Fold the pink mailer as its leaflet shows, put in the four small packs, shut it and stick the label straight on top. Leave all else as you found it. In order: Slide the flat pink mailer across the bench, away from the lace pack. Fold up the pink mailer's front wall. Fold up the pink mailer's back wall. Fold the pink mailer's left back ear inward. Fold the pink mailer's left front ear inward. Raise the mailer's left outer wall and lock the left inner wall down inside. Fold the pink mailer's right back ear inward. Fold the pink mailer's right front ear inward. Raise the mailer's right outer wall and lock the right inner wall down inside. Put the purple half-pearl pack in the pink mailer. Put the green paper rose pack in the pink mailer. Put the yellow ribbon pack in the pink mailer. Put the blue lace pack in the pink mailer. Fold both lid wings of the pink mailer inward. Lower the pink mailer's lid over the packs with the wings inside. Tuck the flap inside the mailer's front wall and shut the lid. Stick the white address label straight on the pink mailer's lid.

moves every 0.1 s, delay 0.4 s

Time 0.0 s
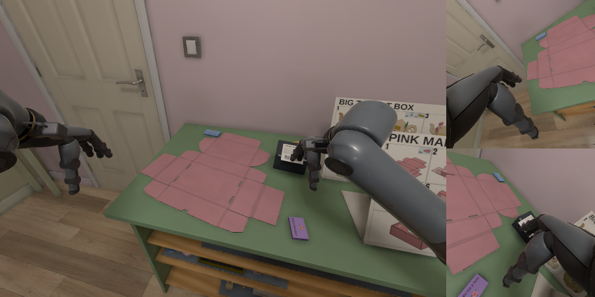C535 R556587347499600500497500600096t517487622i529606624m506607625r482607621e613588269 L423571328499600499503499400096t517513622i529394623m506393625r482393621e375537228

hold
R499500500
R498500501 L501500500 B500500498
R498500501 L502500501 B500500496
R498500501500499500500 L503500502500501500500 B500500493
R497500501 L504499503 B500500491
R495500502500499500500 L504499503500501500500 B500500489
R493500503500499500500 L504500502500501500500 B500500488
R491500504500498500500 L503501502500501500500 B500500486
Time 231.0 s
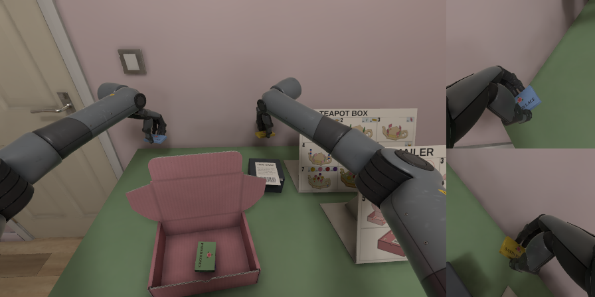C535 R541595417510599503472500596033t517517623i525565625m506568624r486564620e575559308 L432598406499600499463499407042t517483624i526424624m506425624r485429620e407556297

B440500501
B440500501
B444500501
B450500501
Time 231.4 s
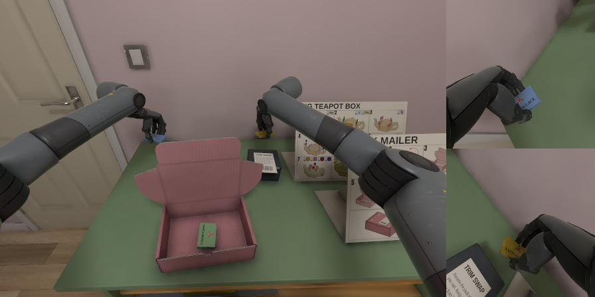C536 R541595415510599503472500596033t517517623i525565625m506568624r486564620e576559307 L432598404499600498463498407042t517483624i526424625m506425624r485428620e406556296

B460500501
B472500501
B485500500
hold
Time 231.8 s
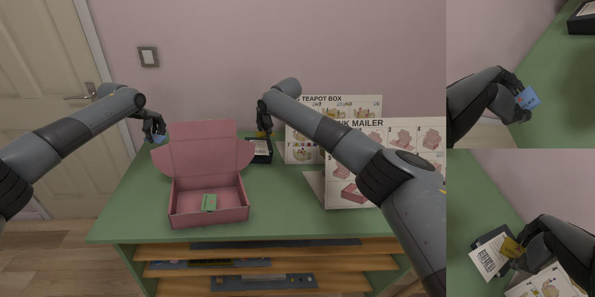C535 R541593417510599504472499596033t517517623i525565625m506568624r486564620e575559312 L432597407499600500463499407042t517483624i526424625m506425625r485428620e406556301

hold
hold
hold
hold
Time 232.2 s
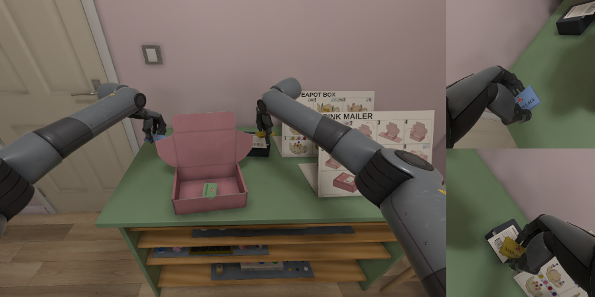C535 R541593417510599504472499596033t517517623i525565625m506568624r486564620e575559310 L432596407499600500463500407042t517483624i526424625m506425625r485428620e407556299

hold
hold
hold
hold
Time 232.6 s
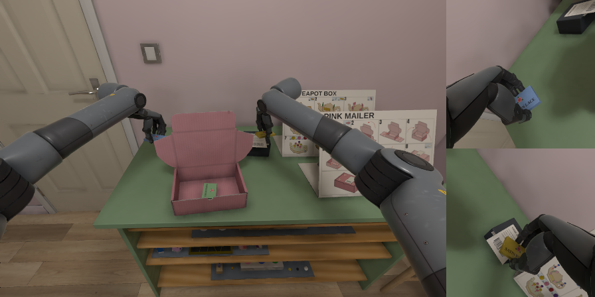C535 R541594417510599503472500596033t517517623i525565625m506568624r486564620e575559309 L432597406499600499463499407042t517483624i526424625m506425625r485428620e407556297

hold
R506501479499493502500 L494500479500504500500
R511503458499485503500 L487502460500509500500
R515502448499482504500 L484501451500510500500
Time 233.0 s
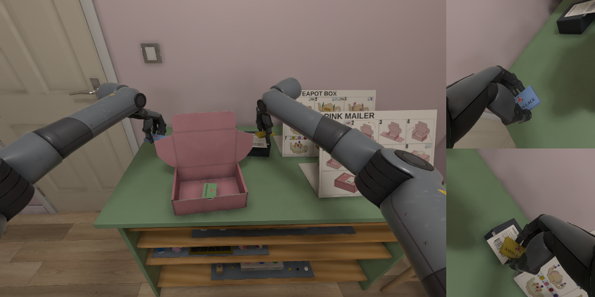C535 R541594417510599503472500596033t517517623i525565625m506568624r486564620e575559308 L432598406499600499463499407042t517483624i526424625m506425625r485428620e407556297

R512501448498482504500t501510499m500498499 L486500451500510499500
R508504451497482504500t501511499i499492498e539502470 L485502453499510499500
R501505455497482503500e531499473 L487504455499511500500e472491462
R492504459497482502500e521500479 L493504455499511500500e478488464
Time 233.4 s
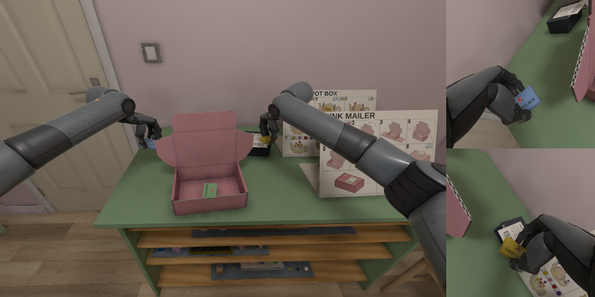C535 R544595405507600504458499591033t517517623i525565625m506568624r486564620e587562303 L428598395499600499455499411042t517483624i526424625m506425625r485428620e398557290

R484504462498481502500e513502486 L502502455499512500500
R477504465498481502500e507502492 L513502459499514500500
R473504469498481501500 L524504462499516499500
R468504474498482501500 L530504464499516499500
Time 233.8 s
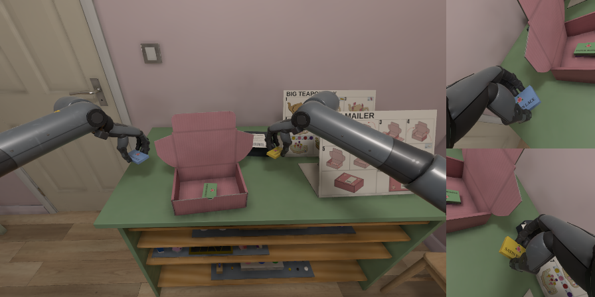C535 R547596387502600503438499579033t517517624i525565625m506567624r486564620e605564290 L423598378499600500443500418042t517483624i526424625m506425625r485428620e383555273

R463504479500483501500t501509499m500499500 L530503467499515500500
R457503485501485501500t501507499i499493498 L519502479499509500500t502490498i500506499r499499501
R453503491502486500500 L506501492
R450503495502486500500
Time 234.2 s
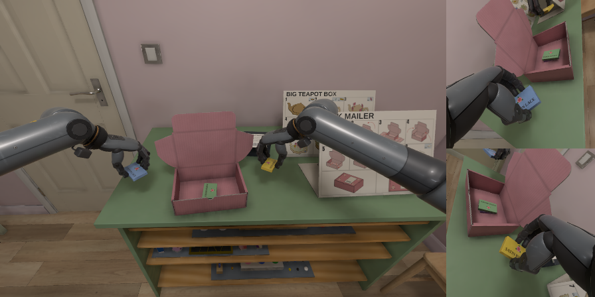C535 R536598370500600501417499555033t517517624i525565625m506567624r486564620e609565286 L430600358500600500426500433042t517483624i526424625m506425625r485428620e377551262

R449503496502486500500t501508499 Lr500502500
R450503495503486500500e470502521
R451504495503487501500e470500519
R456509497503488501500t502509499e470504516
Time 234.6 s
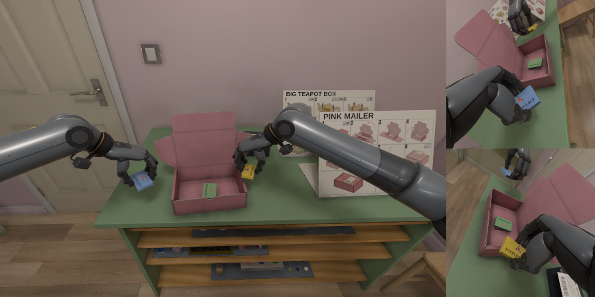C535 R516600364499600503406498534033t517517624i525565625m506567624r486564620e602568292 L437600351499600500419499441042t517483624i526424625m506425624r485427621e376550259

R464517498503490500500t502510499i499492498
R479530501502494500500t502512499
R493540503t501510499
R500535502500500501500t501508499i499493498
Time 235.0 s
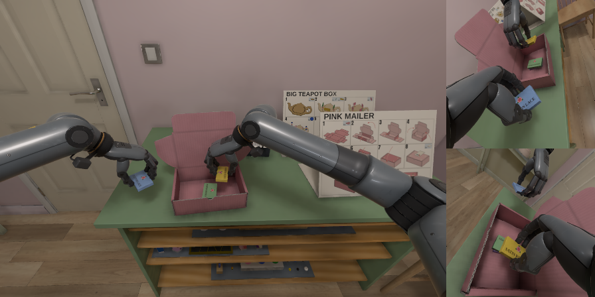C535 R494602362498600506401497514033t517517624i525565625m506567624r486564620e589569301 L437600351500600500419499441042t518483623i526424625m506425624r485428621e376550259

R501522500t501507499
R500510499
hold
L500500500
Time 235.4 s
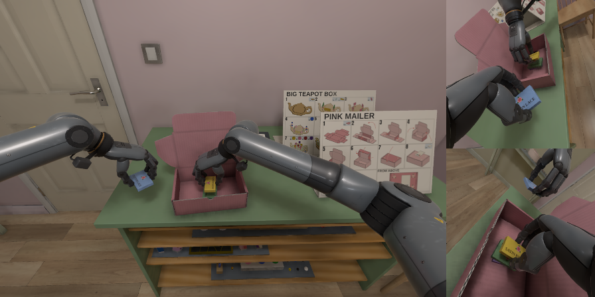C535 R486616363497600508400497507033t517517624i525565625m506567624r486564620e581575304 L437600351500600499419500441042t518483623i526424625m506425624r485428621e377550259

Lt500490498i500506499
hold
hold
hold
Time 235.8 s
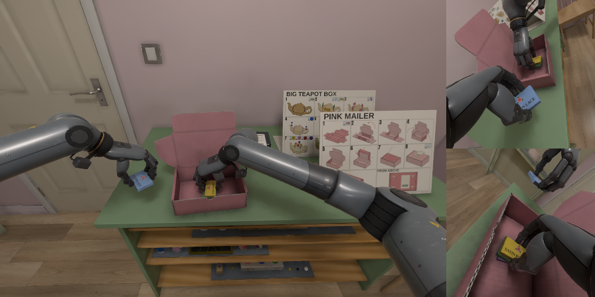C535 R486620363497600508400496507033t517517624i525565625m506567624r486564620e581578303 L437600351500600499419500441042t518483623i526424625m506425624r485428621e377550259

L501500501
hold
hold
hold
Rt501504500i500497499m500499500
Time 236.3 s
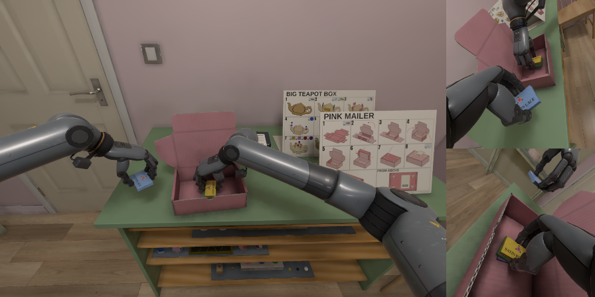C535 R486620363497600508400496507033t517517624i525565625m506567624r486564620e581578303 L437600351500600499419500441042t517483623i526424625m506425624r485428621e377550259

Rt501500500i500499500m500499500
Rt500499500i500501500m500501500r500501500
Rt500498500i500502500m500502500r500502500
Rt500498500i500502500m500503500r500503500
Rt500497500i500503500m500504500r500504500
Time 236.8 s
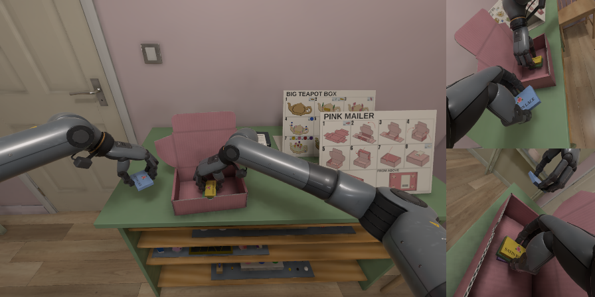C535 R486620363497600508400496507034t517516624i525566625m506567624r486564620e581578303 L437600351500600499419500441042t517483623i526424625m506425624r485428621e377550259

Rt500494500i501512500m500510501r499511500
Rt500490500i502517500m500515501r498518501
Rt500493500i501515500m500513500r499516500
Rt500498500
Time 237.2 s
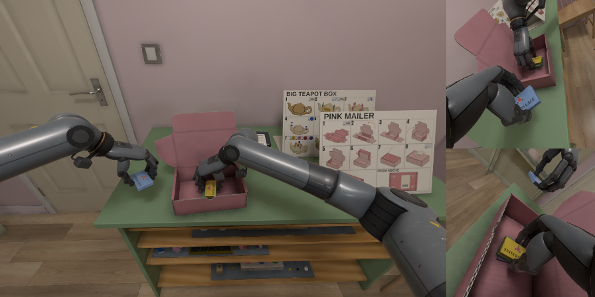C535 R486620363497600508400496507038t517514624i525568625m506570624r486566620e581578303 L437600351500600499419500441042t517483623i526424625m506425624r485428621e377550259

Rt500502500
Rr500501500
hold
hold
